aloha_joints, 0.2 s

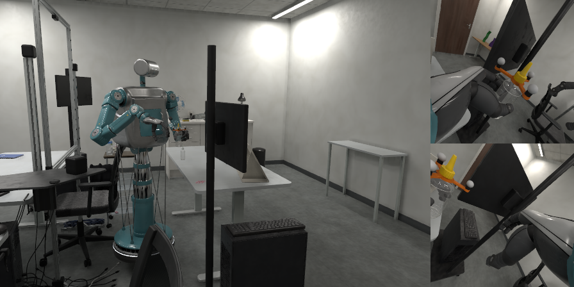R joints 22 36 -14 129 29 -76 21, 486 -219 358, 32 9 -94, 91 25 33, 70, tips 15 4 124, 24 89 126, 6 89 125. L joints 14 11 -45 118 -16 -50 109, 456 -49 328, 39 -85 -34, -91 -42 1, 30, tips 15 -24 124, 24 -68 125, 6 -69 125. Torso joints 423. Base. Camera 1846 -1386 626, -62 76 -17, 77 63 1
[0.245, 0.196, -0.794, 2.054, -0.281, -0.866, 1.909, 0.31, 0.015, -0.024, 0.124, 0.024, -0.068, 0.125, 0.006, -0.069, 0.125, 0.385, 0.625, -0.242, 2.251, 0.514, -1.332, 0.366, 0.72, 0.015, 0.004, 0.124, 0.024, 0.089, 0.126, 0.006, 0.089, 0.125, 0.423, 0.000, 0.000, 0.000]

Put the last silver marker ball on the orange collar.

[0.261, 0.195, -0.796, 2.087, -0.273, -0.901, 1.900, 0.15, 0.014, -0.033, 0.122, 0.023, -0.066, 0.125, 0.006, -0.063, 0.123, 0.418, 0.641, -0.242, 2.274, 0.533, -1.361, 0.388, 0.72, 0.015, 0.005, 0.124, 0.023, 0.089, 0.126, 0.007, 0.089, 0.125, 0.401, 0.000, 0.000, 0.000]
